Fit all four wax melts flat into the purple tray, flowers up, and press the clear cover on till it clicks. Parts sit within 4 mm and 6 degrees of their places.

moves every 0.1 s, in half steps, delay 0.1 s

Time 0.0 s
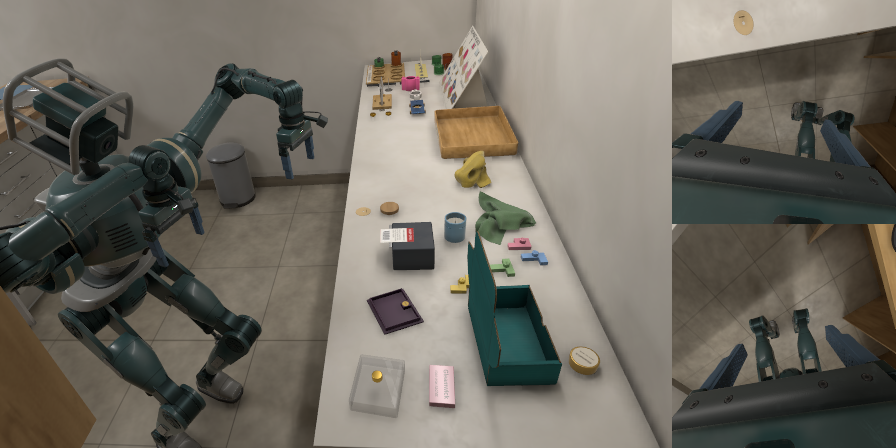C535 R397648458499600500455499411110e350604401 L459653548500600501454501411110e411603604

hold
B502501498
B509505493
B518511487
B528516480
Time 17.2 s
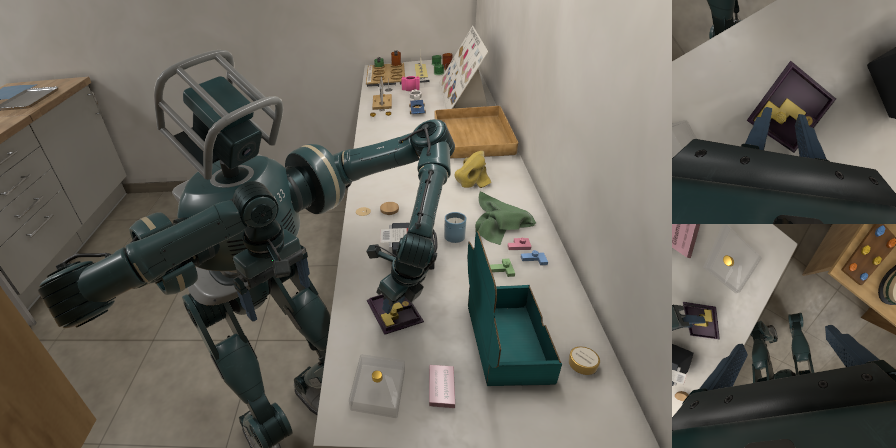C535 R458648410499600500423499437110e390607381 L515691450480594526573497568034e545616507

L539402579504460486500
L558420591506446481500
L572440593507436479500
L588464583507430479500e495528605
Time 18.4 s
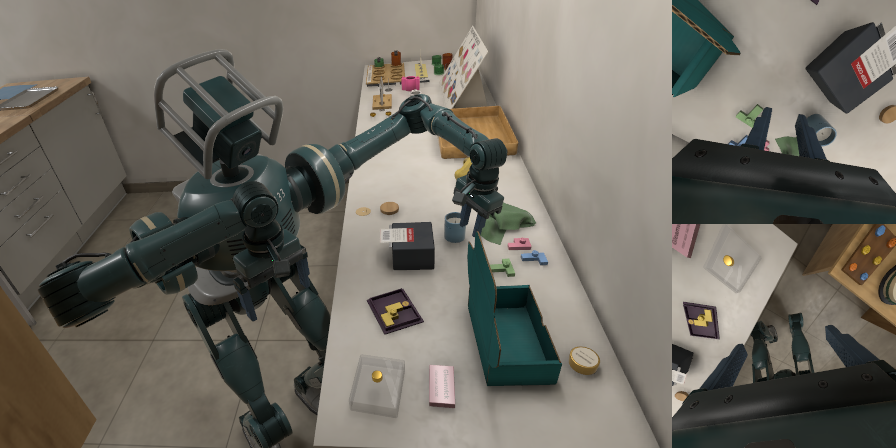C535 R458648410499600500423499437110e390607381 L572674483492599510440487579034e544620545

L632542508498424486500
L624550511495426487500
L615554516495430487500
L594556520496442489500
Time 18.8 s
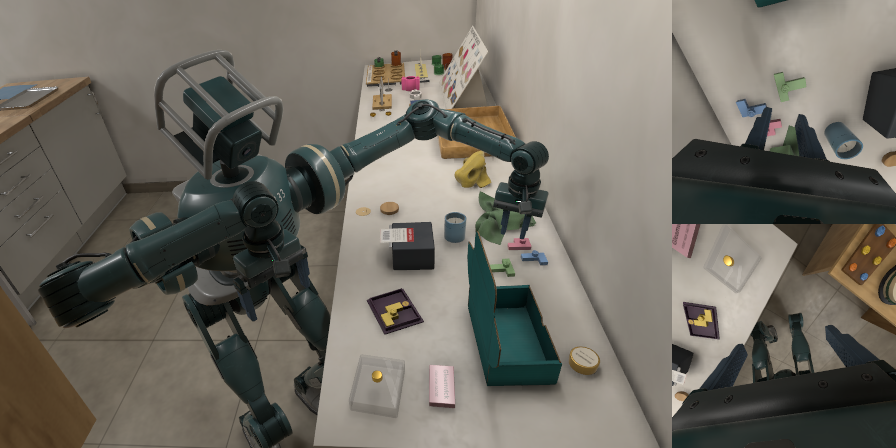C535 R458648410499600500423499437110e390607381 L596681485496600504409495541034e547622537

L571554518497456492500
L544548513498472495500
L521538507499488497500e505510485
L507526503499496497500e503502493
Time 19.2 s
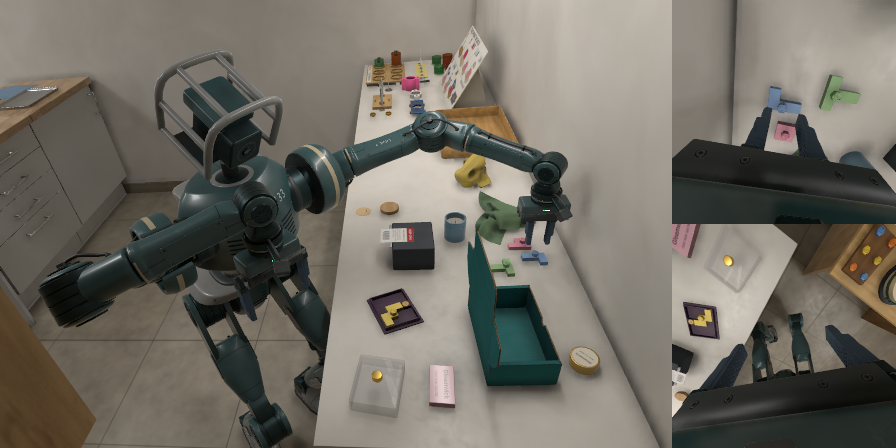C535 R458648410499600500423499437110e390607381 L611692489500600501400500508034e549627530

L504518502e502500496
L502512501e500502500
hold
hold
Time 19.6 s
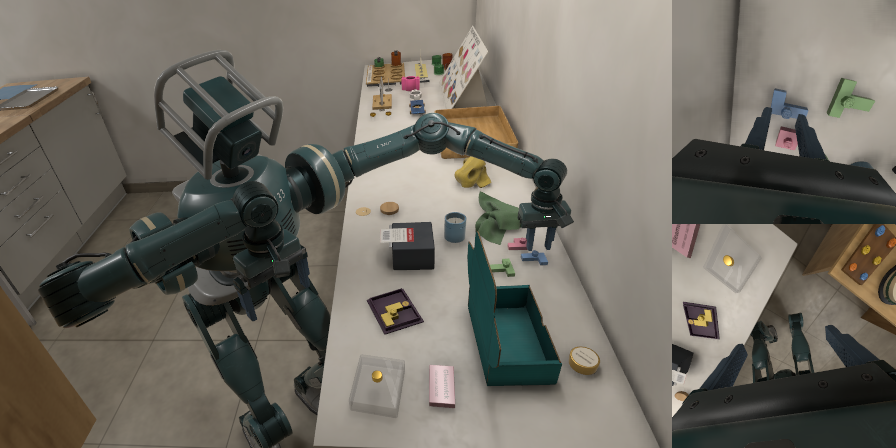C535 R458648410499600500423499437110e390607381 L612697489501600501400501506034e550628529

L500500500
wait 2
L497506503
L494512504501498503500
L494518504
L497522501
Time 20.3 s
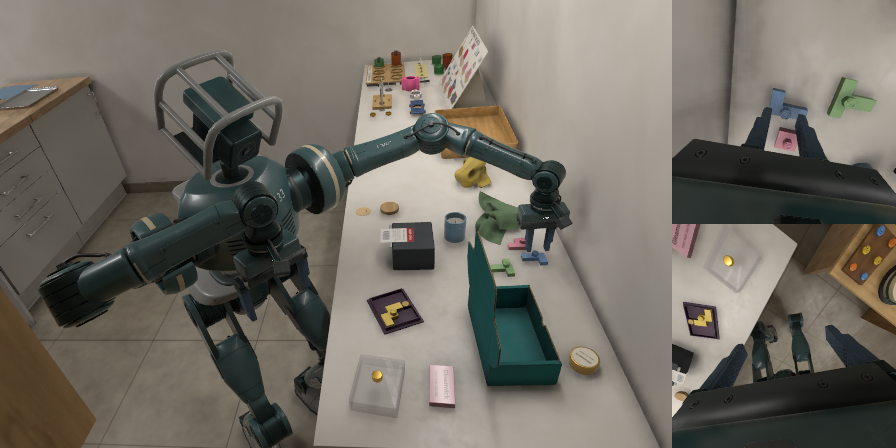C535 R458648410499600500423499437110e390607381 L612698490501600501400500506034e550628529

L499518502e499498497
L500512500e498494495
Le498494495
hold
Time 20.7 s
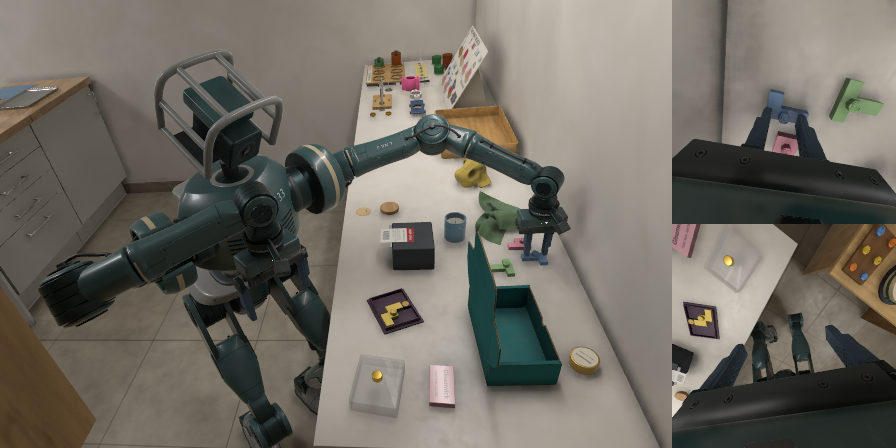C535 R458648410499600500423499437110e390607381 L611702490500600501400500506034e550628528

hold
L500500500500500500477
hold
hold
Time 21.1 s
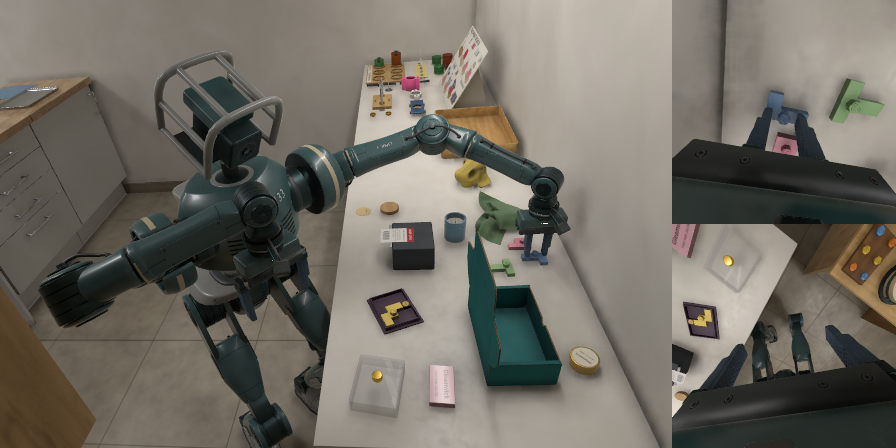C535 R458648410499600500423499437110e390607381 L611702490500600501400500506028e550628528

hold
hold
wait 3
L497492501
L496482500
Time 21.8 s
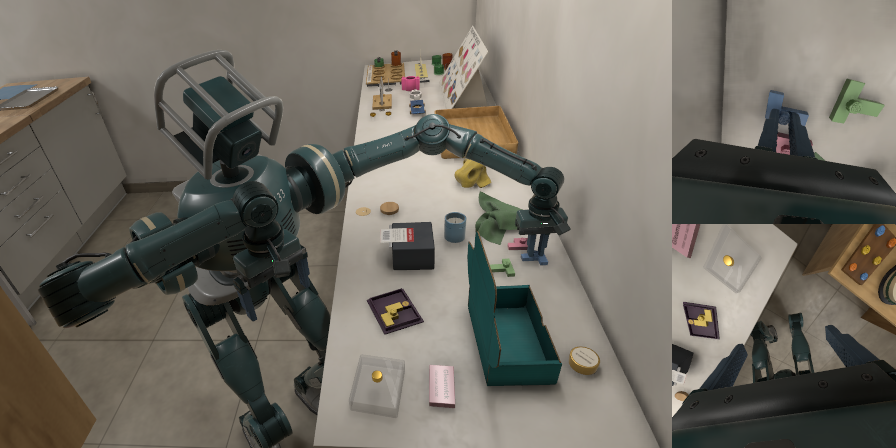C535 R458648410499600500423499437110e390607381 L611702490500600501400500506015e550628529

L485458500
L469436497500496500500
L442420494500494500500
L419416490500492500500
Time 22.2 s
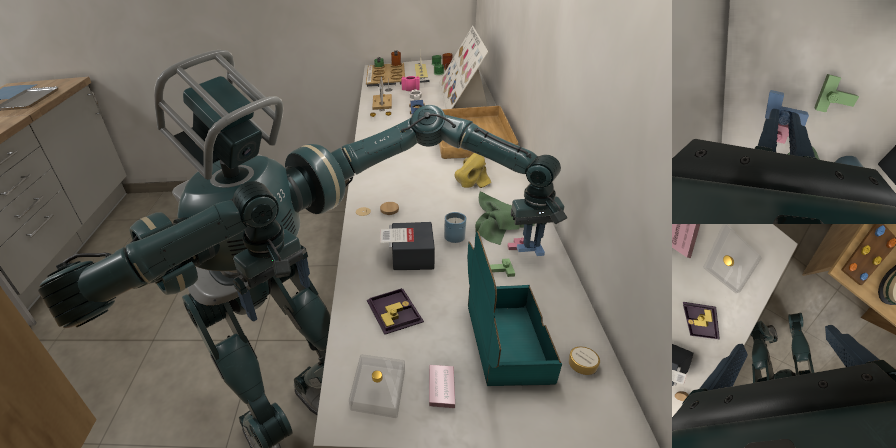C535 R458648410499600500423499437110e390607381 L604689489501600501400501503015e547621536

L398430488500490500500
L386452485501488503500
L380472479501488503500
L380486475501488503500
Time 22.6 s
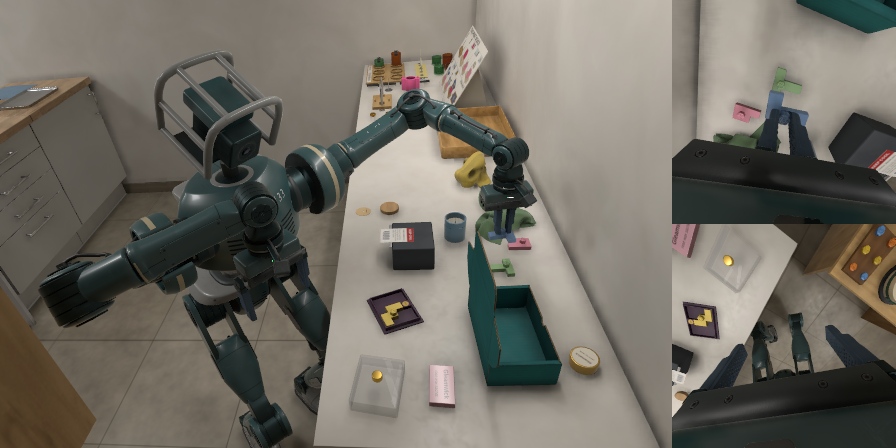C535 R458648410499600500423499437110e390607381 L581678486502600501400502495015e541617549

L379494472501488503500
L380498469499488502500
L382500465499488502500
L383504463501488503500
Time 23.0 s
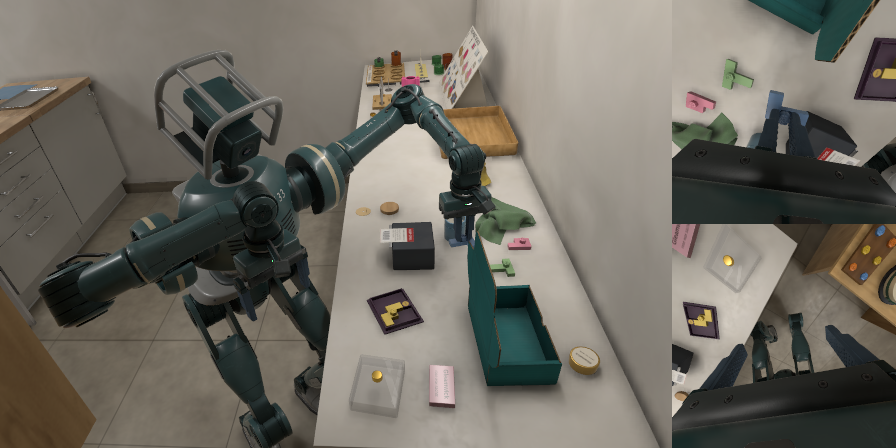C535 R458648410499600500423499437110e390607381 L558677480502600501401502487015e539615552

L383512459501488503500
L383520457498488504500
L389526455498488504500
L397530456499488502500
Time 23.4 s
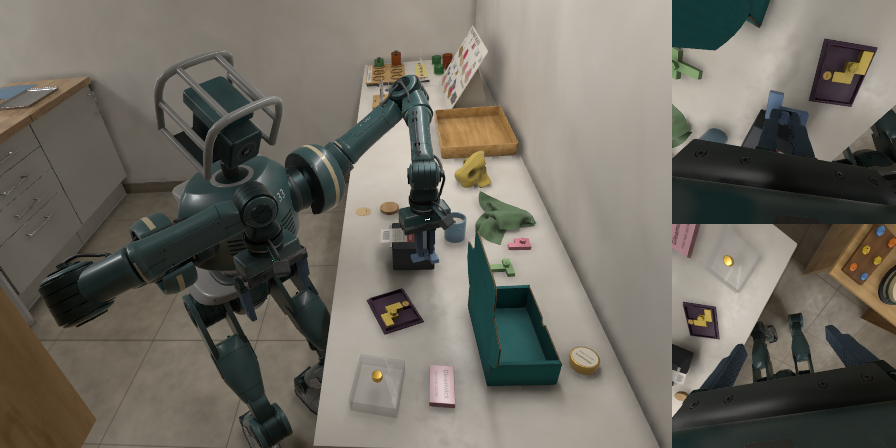C535 R458648410499600500423499437110e390607381 L531680470502600501403502478015e537604541

L414534462499490502500
L435536469498494504500e506492437
L459536479498496504500e518516455
L479534488e517518471
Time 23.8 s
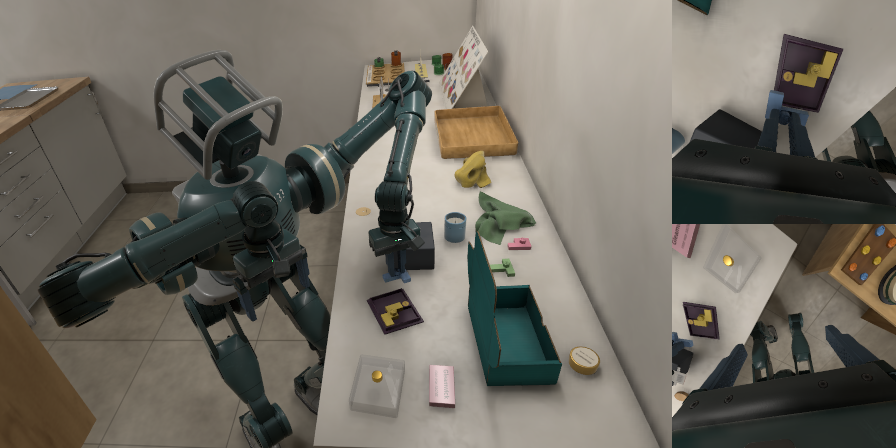C535 R458648410499600500423499437110e390607381 L517686464501600501404502473015e536599530

L491528496e509510480
L496524498e505506485
L500518500e503506488
L500512500e502504495
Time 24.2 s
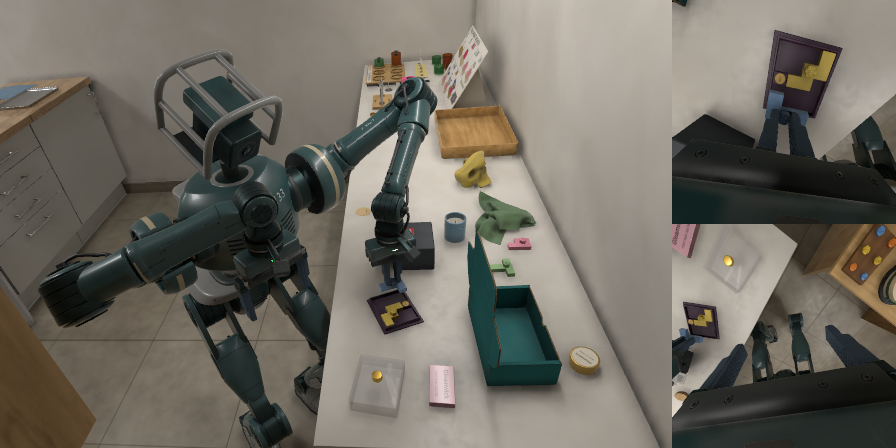C535 R458648410499600500423499437110e390607381 L516692463501600500404501472015e539602525

L500506500
hold
hold
L500502500e503506499
L500504500502500501500e508512497
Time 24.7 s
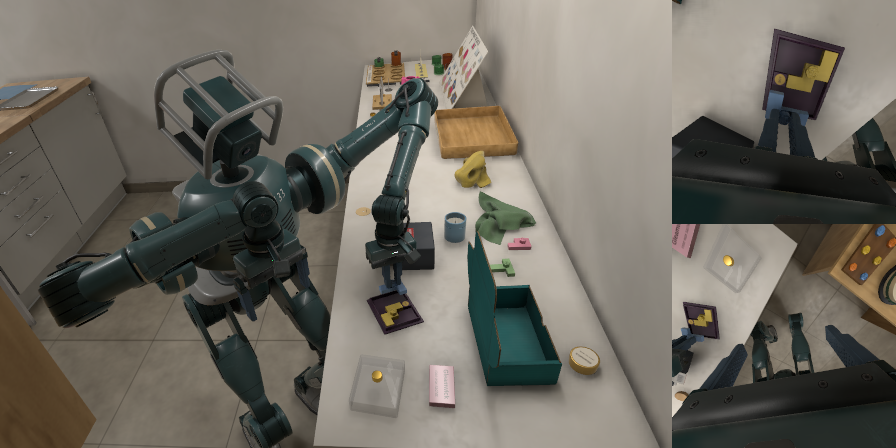C535 R458648410499600500423499437110e390607381 L516693463501600500404501472015e539602524

L500510500e511516496
L501514498501498498500e510516491
L498518499e509514491
L498520499500500500500e504508491
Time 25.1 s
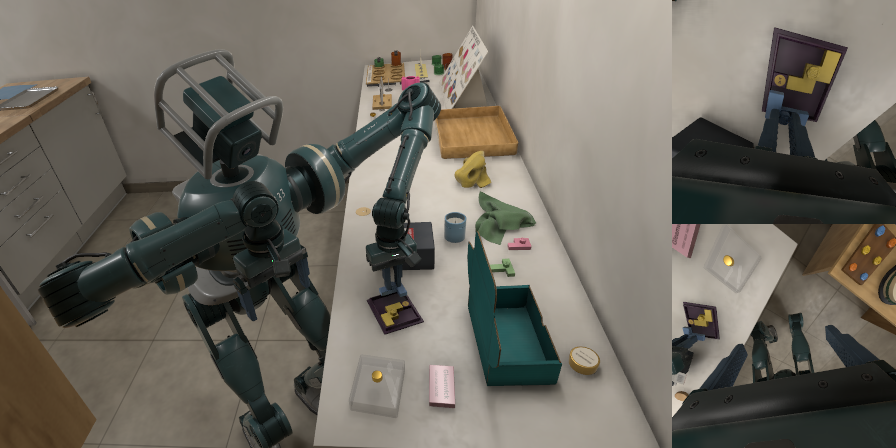C535 R458648410499600500423499437110e390607381 L516695463501600501404501472015e541605523

L500520500e504506491
L502518501
L500516500
L500512500
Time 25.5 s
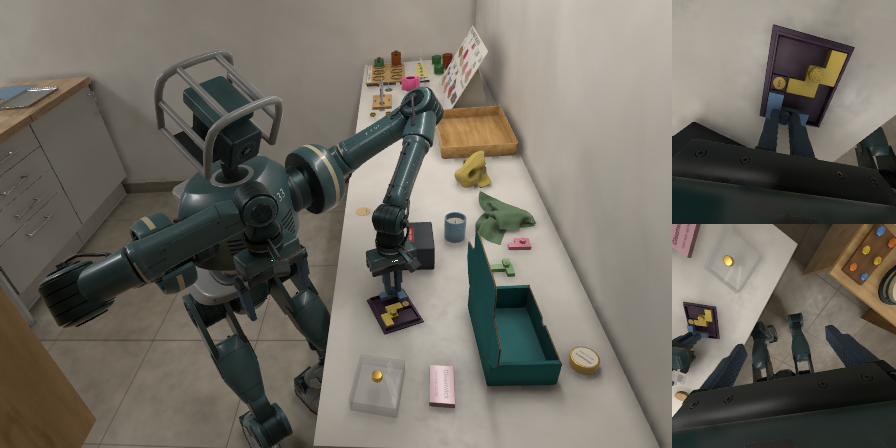C535 R458648410499600500423499437110e390607381 L516700463501600501404501472015e542607521

L500508500
hold
hold
L500504500500500500510
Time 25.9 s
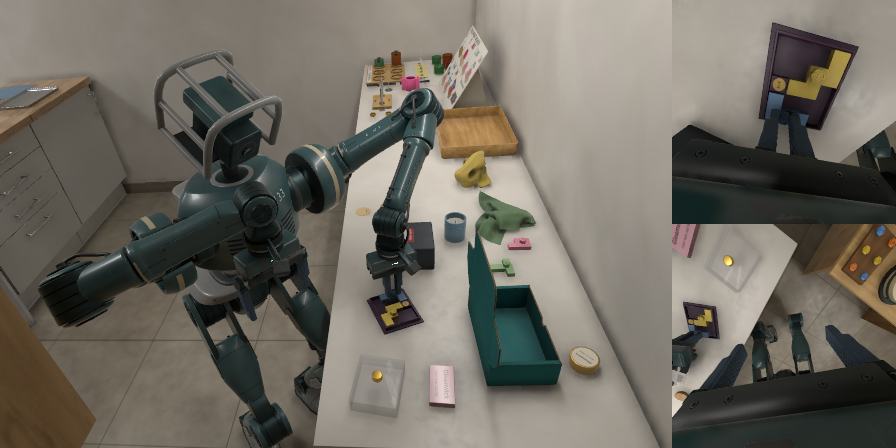C535 R458648410499600500423499437110e390607381 L516701463501600501404501472015e542607520

hold
L500502500
hold
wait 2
L500492500
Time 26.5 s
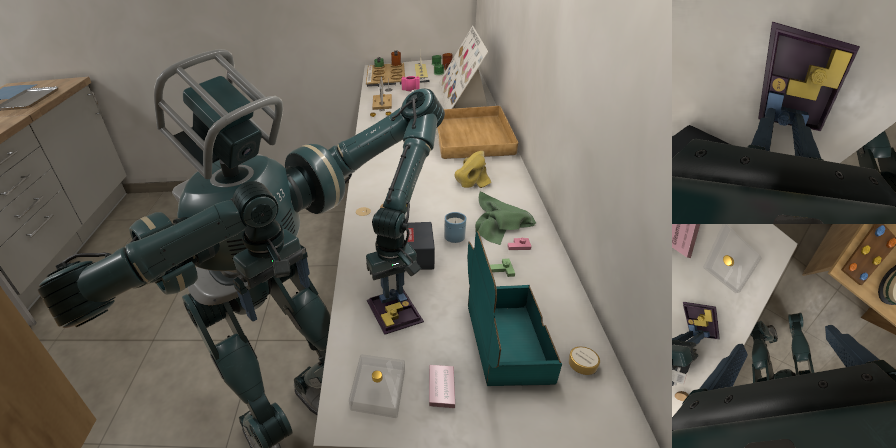C535 R458648410499600500423499437110e390607381 L516702463501600501404501472025e542608520

L502482501500500500509
L511460505
L526440511
L549436522500498500500
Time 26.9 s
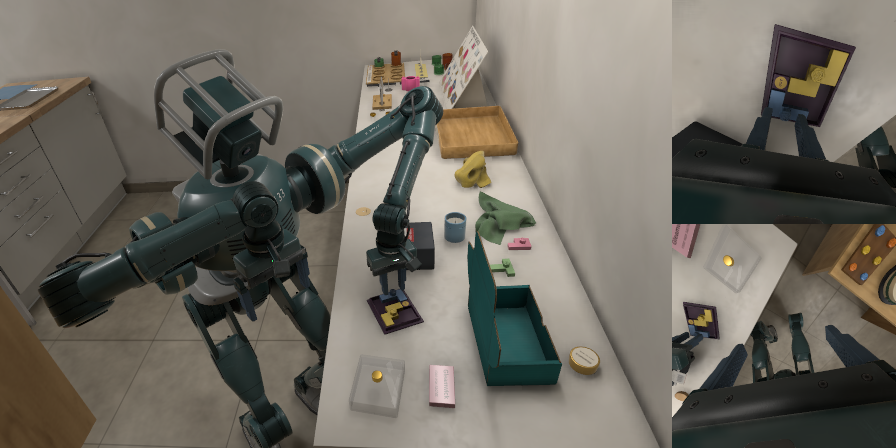C535 R458648410499600500423499437110e390607381 L517697463501600501404501472034e542607524

L571446532
L594466540500498500500
L608486548
L617498552501496498500e502560569
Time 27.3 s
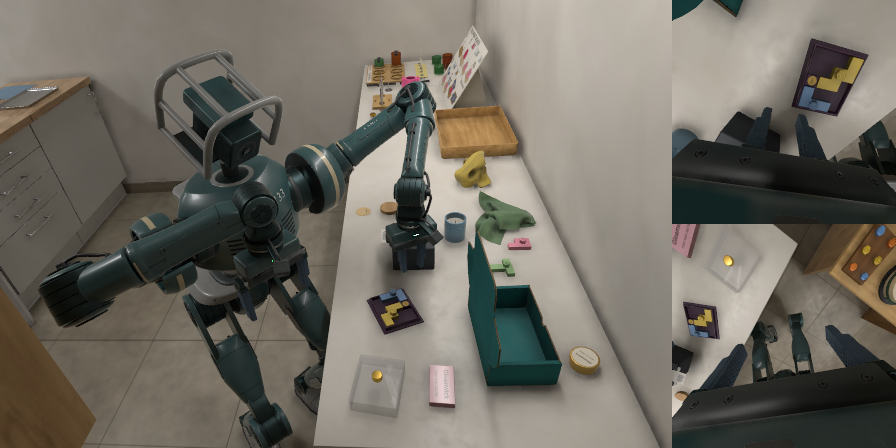C535 R458648410499600500423499437110e390607381 L531686470501600501404501470034e541611541

L619502553e500558555
L617502552e498550543
L619500553501496498500
L621502552
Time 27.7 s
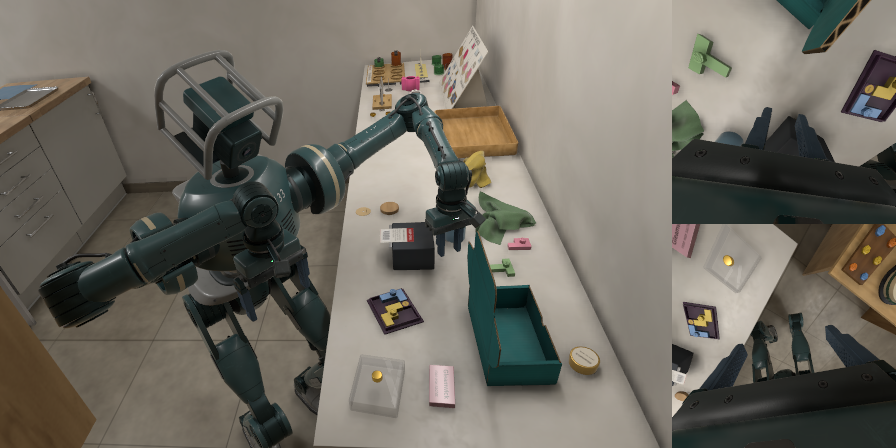C535 R458648410499600500423499437110e390607381 L556685481500600501405500469034e541623554

L618504550502496496500
L619510553
L617516552501498498500
L613522550501498498500
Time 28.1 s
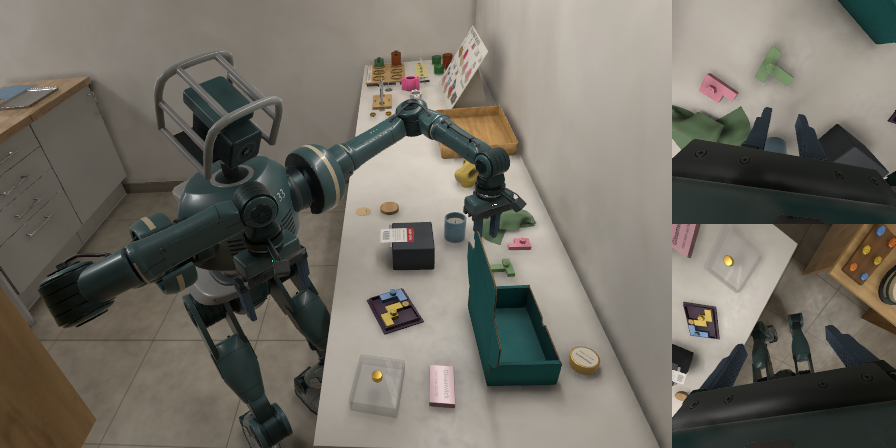C535 R458648410499600500423499437110e390607381 L584687494500600500406500466034e542626554

L607526545502496496500
L587526536
L565526527
L539524515
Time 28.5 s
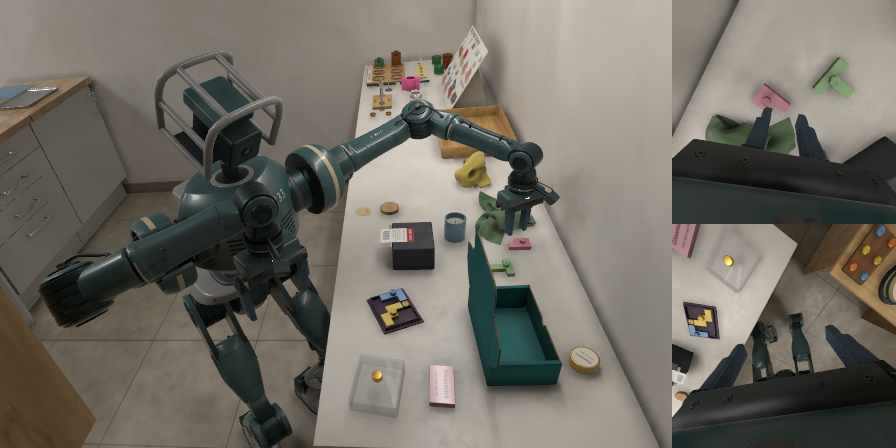C535 R458648410499600500423499437110e390607381 L604692503500600501407500464034e545626546

L519522506
L507516503
L503512499
hold
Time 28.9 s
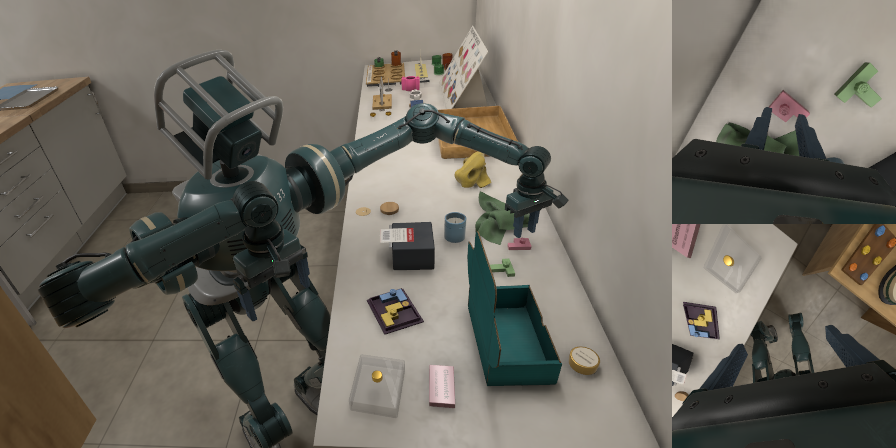C535 R458648410499600500423499437110e390607381 L608696504501600501407501464034e546627544

L500504500
hold
hold
hold
L500502500500498500500
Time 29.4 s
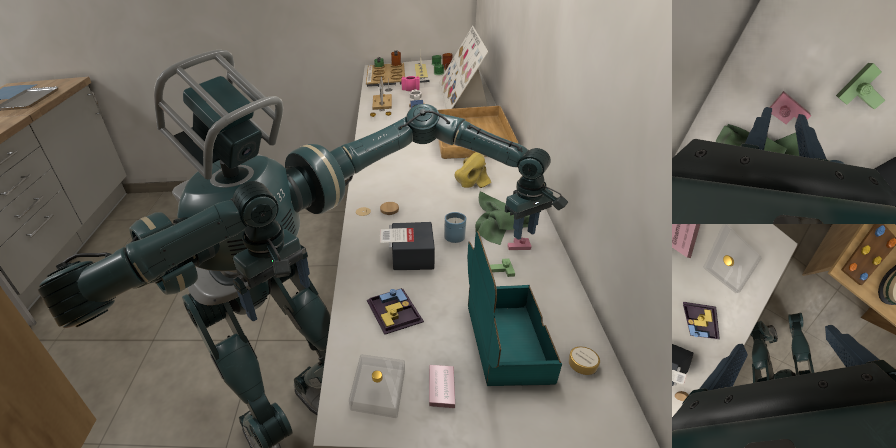C535 R458648410499600500423499437110e390607381 L608697504501600501407501464034e546627544

L498506499
L497514501
L497520501499498502500
L500520500
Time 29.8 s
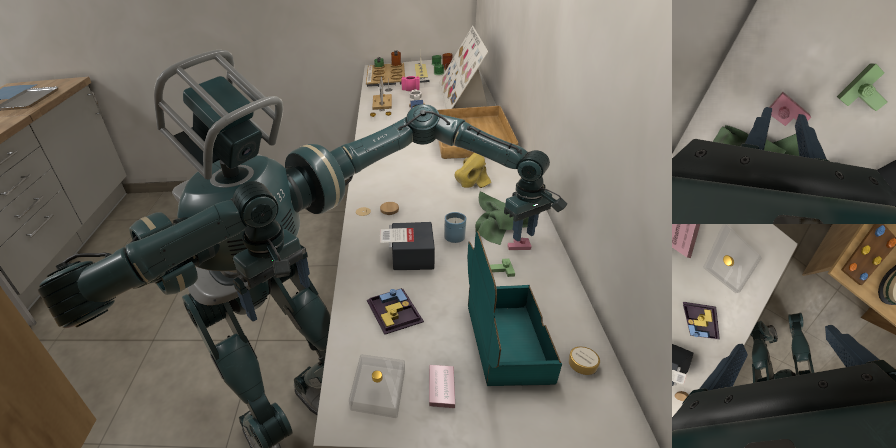C535 R458648410499600500423499437110e390607381 L608700504500600501407501463034e546628544

L500516500
L500510500
L500506500
hold
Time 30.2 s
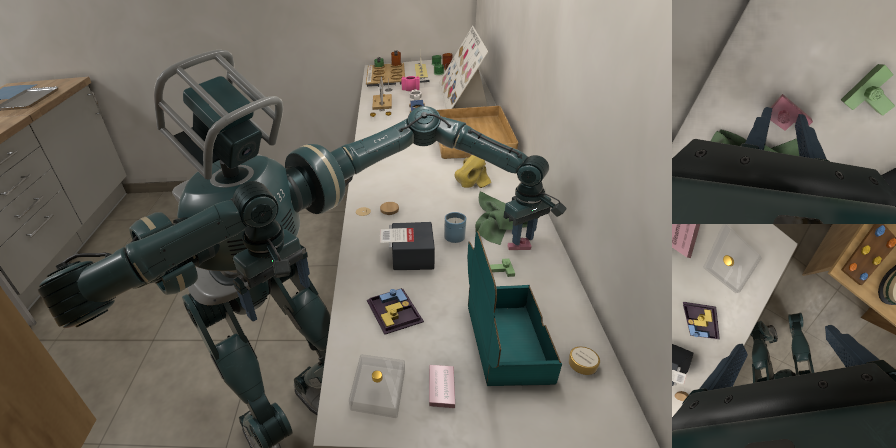C535 R458648410499600500423499437110e390607381 L608702504500600501407500463034e547629544

hold
L500500500500500500477
hold
hold
hold
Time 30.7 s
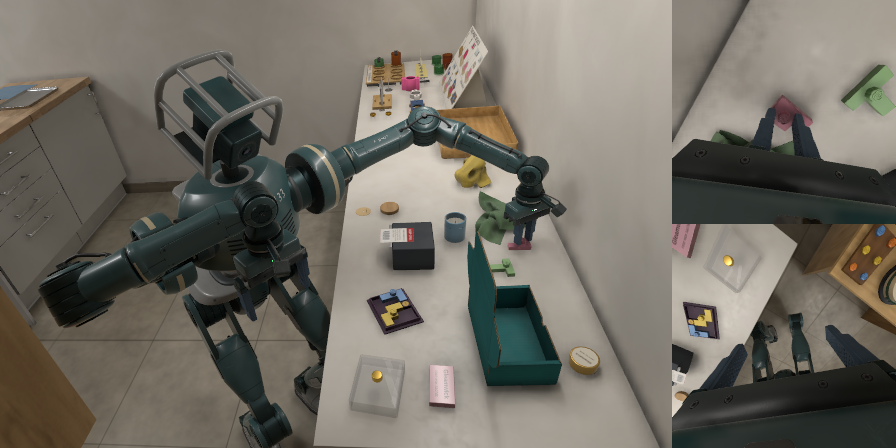C535 R458648410499600500423499437110e390607381 L608702504500600501407500463020e547629544

hold
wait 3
L500494500
L496482498
L484456491500498500500
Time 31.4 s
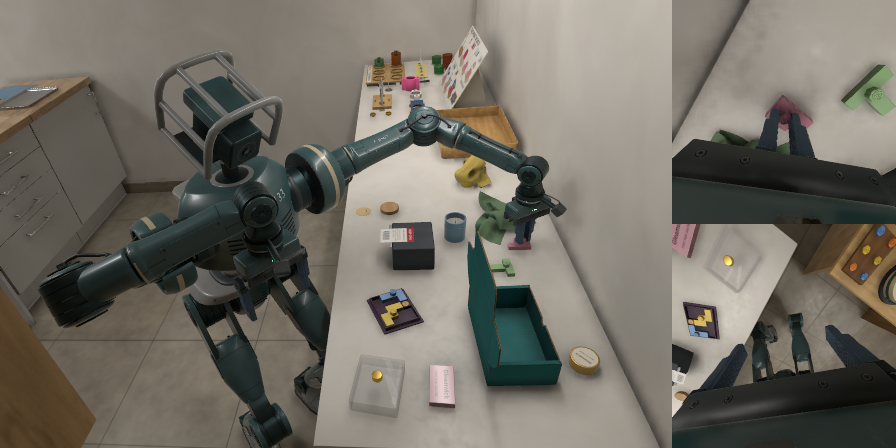C535 R458648410499600500423499437110e390607381 L608702504500600501407500463015e547629544

L469432482500496500500
L446416469500494500500
L423414461502490501500
L404432455502488501500
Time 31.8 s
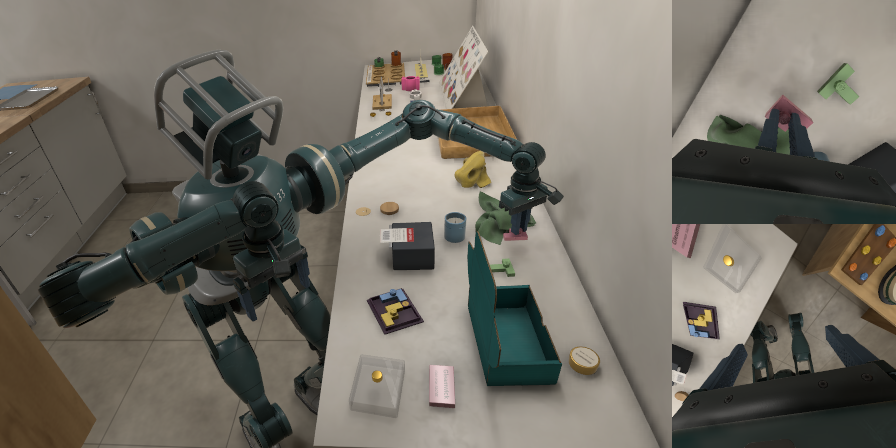C535 R458648410499600500423499437110e390607381 L599686499501600501409501459015e543623550

L390454453499488502500
L382476454499486502500e489506526
L380488455501486503500e493504516
L382494454501486503500
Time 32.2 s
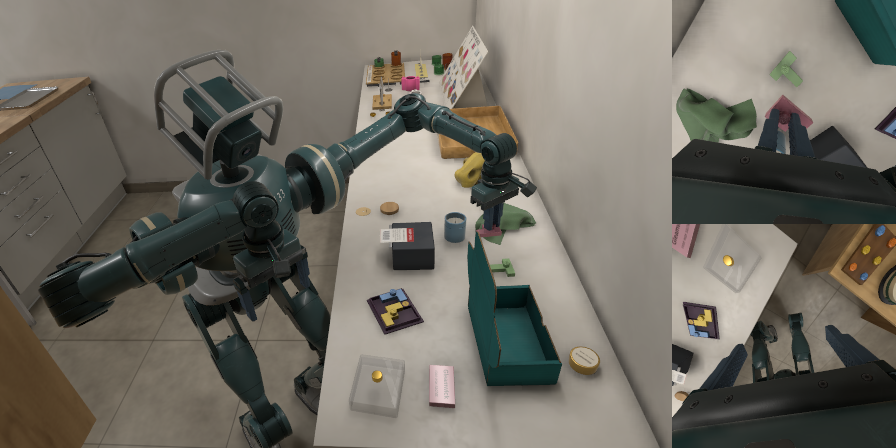C535 R458648410499600500423499437110e390607381 L575677489502600501413502450015e540623556

L381498452499486502500
L384500446499486502500
L386502441498486504500
L393510431498486504500
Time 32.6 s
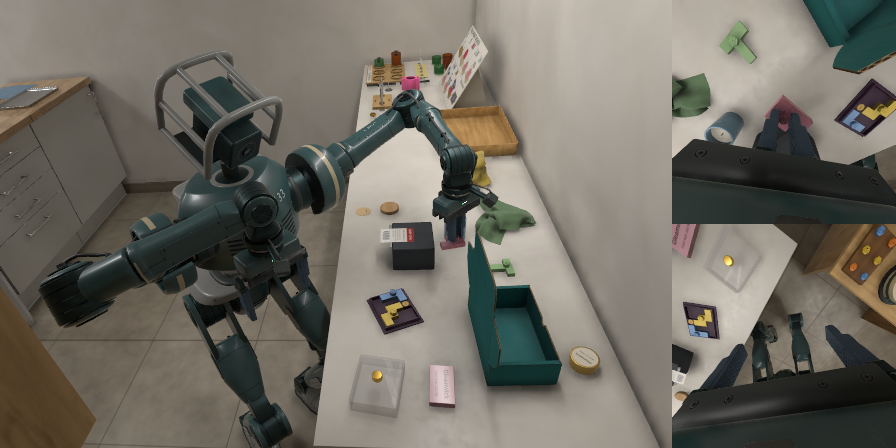C535 R458648410499600500423499437110e390607381 L551676479502600501419503442015e539615550

L403518424499486502500
L410526412499486502500
L421530406499486502500e500460382
L439536411498488504500e512496389
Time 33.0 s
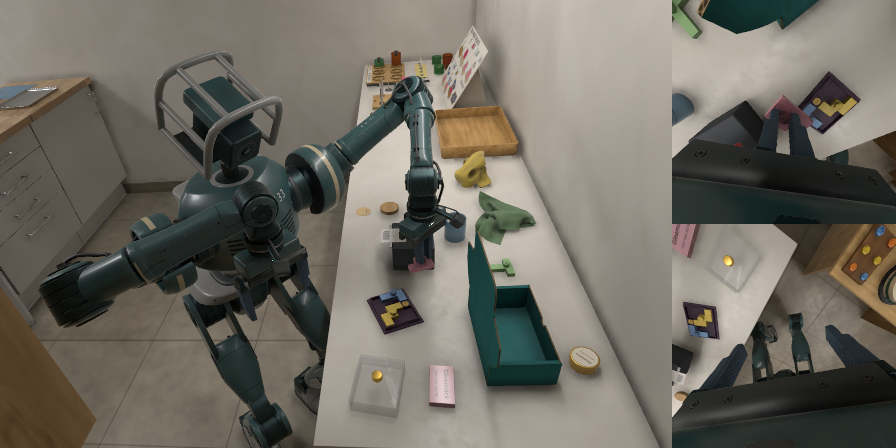C535 R458648410499600500423499437110e390607381 L533680464502600502424503435015e538604535

L455538423498492504500e521526409
L472538444e517528433
L485536465497496501500e508518458
L492530483
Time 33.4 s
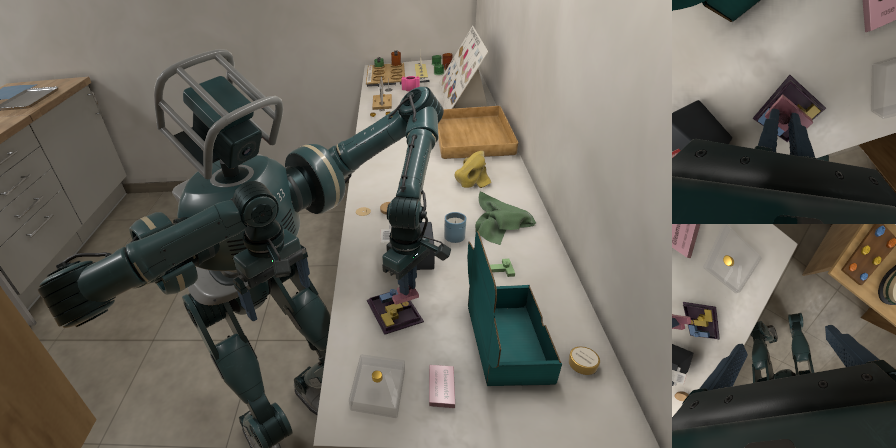C535 R458648410499600500423499437110e390607381 L523687449502600502429502430015e541605515

L497526497
L500518500
L500514500
hold
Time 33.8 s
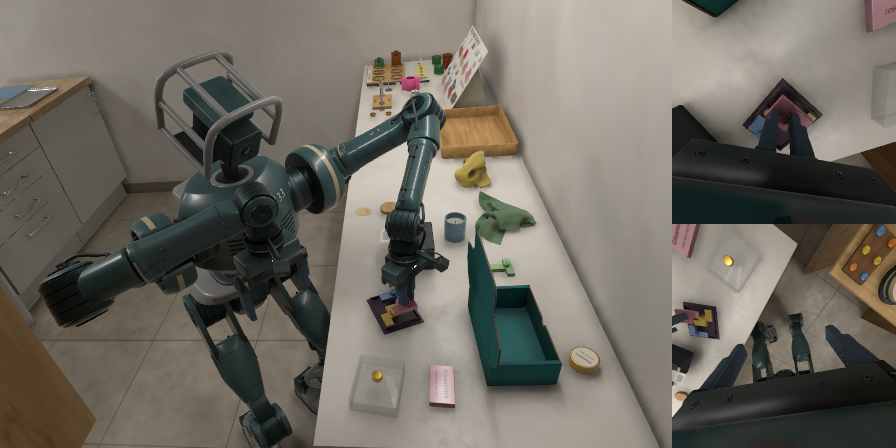C535 R458648410499600500423499437110e390607381 L522692447501600501430502429015e542607512

hold
L500500500
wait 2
L500502500
L500504500
L500510500502502501500
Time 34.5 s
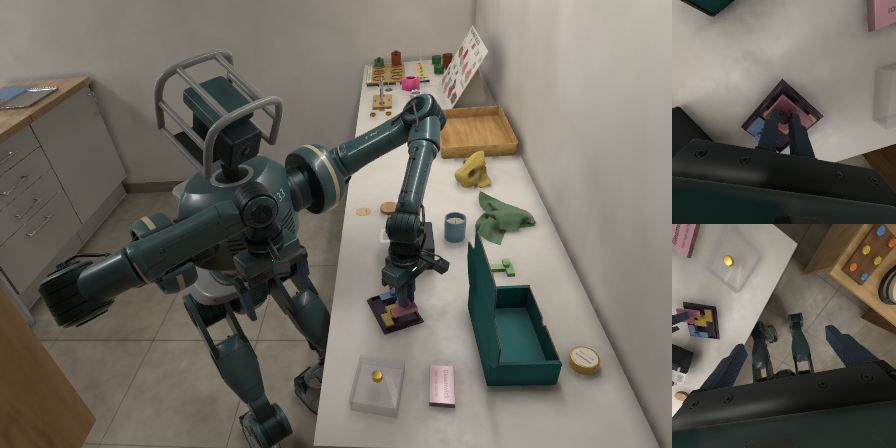C535 R458648410499600500423499437110e390607381 L522694447501600501430501429015e542607511

L500514500
L500516500
L500518500
L500518500
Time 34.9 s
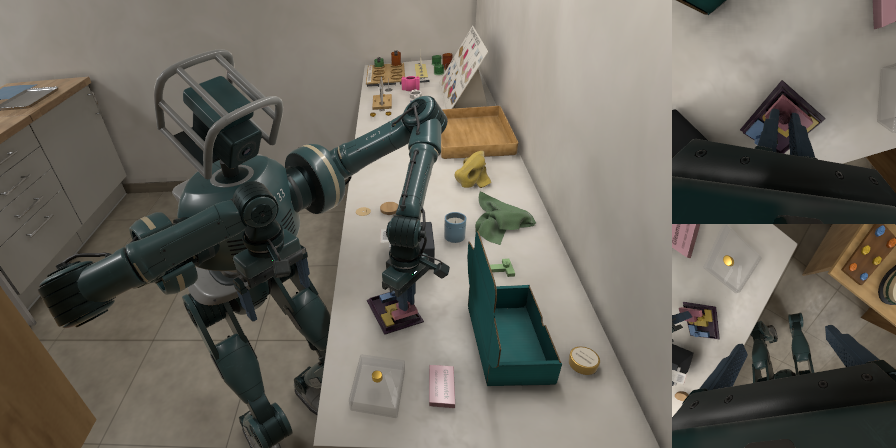C535 R458648410499600500423499437110e390607381 L522697447501600502429502430015e542609509

L500516500
L500514500
L500512500
L500508500
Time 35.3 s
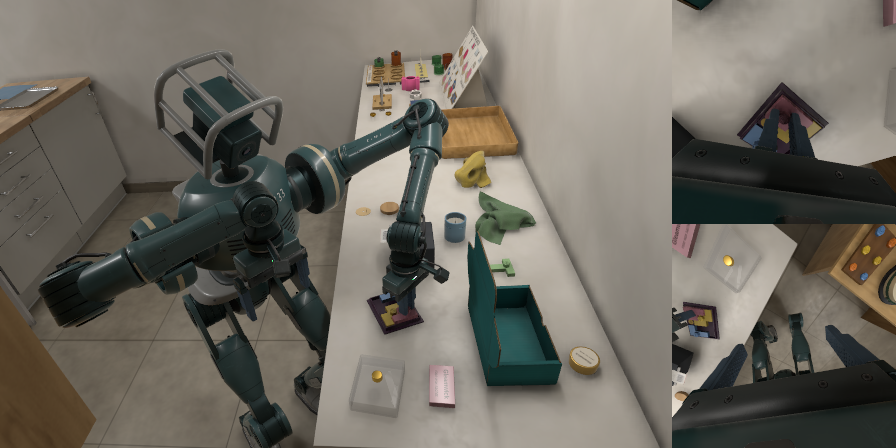C535 R458648410499600500423499437110e390607381 L522700447501600502429502430015e543610508

hold
hold
hold
L500500500500500500510
hold
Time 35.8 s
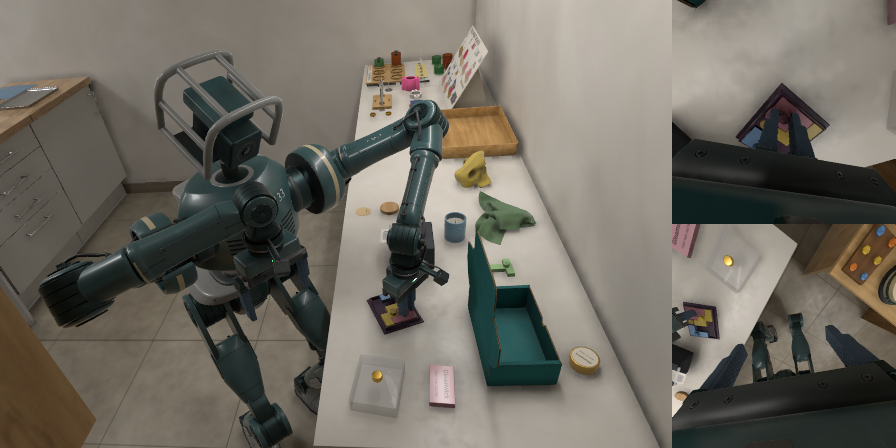C535 R458648410499600500423499437110e390607381 L522701447501600502429502430015e543610508

hold
hold
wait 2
L502492501
L503482503500500500509
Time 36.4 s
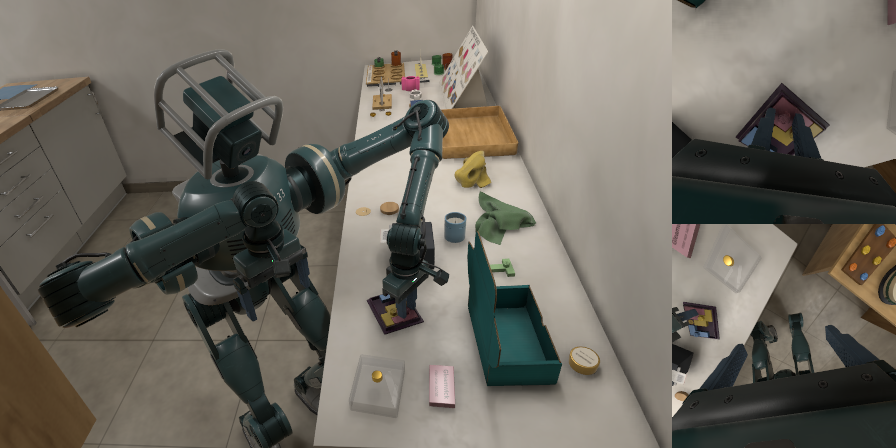C535 R458648410499600500423499437110e390607381 L522701447501600502429502430025e543610508

L505460513
L509440530
L523438556
L537450580500502500500
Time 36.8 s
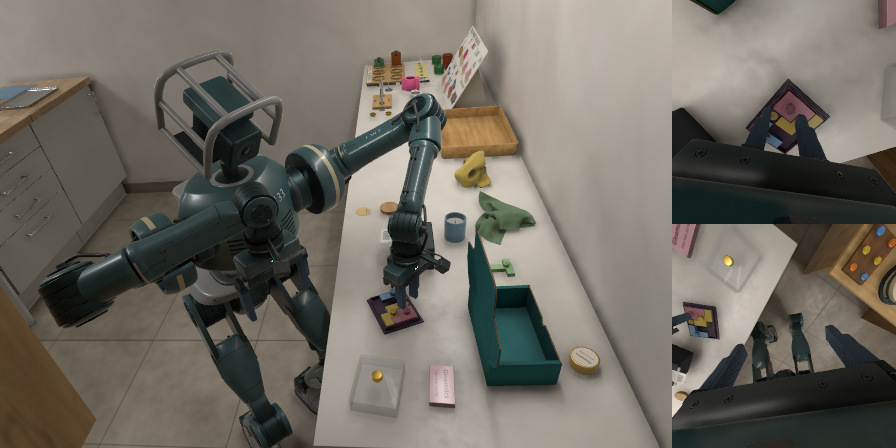C535 R458648410499600500423499437110e390607381 L523693450501600501429502430034e542607515

L552470595e504538629
L565488599501502498500e503564631
L578498591501504498500
L586500578
